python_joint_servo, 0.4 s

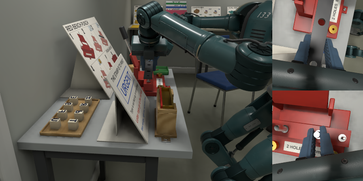R joints 86 30 -83 109 -120 79 60, 508 -35 866, 50 19 -85, 35 -94 0, 10. L joints 80 43 -65 90 -77 86 -43, 507 137 907, 0 -50 -86, -100 -1 0, 27. Torso joints 258. Base. Camera 489 893 1126, 8 -92 -38, -100 -9 1
right.servo_j([1.495, 0.515, -1.455, 1.902, -2.086, 1.373, 1.046])
right.gripper.move(0.010)
left.servo_j([1.391, 0.750, -1.136, 1.572, -1.342, 1.496, -0.749])
left.gripper.move(0.027)
torso.move(0.258)
base.move(0.000, 0.000, 0.000)

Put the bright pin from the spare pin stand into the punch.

right.servo_j([1.476, 0.516, -1.466, 1.900, -2.108, 1.358, 1.049])
right.gripper.move(0.000)
left.gripper.move(0.015)
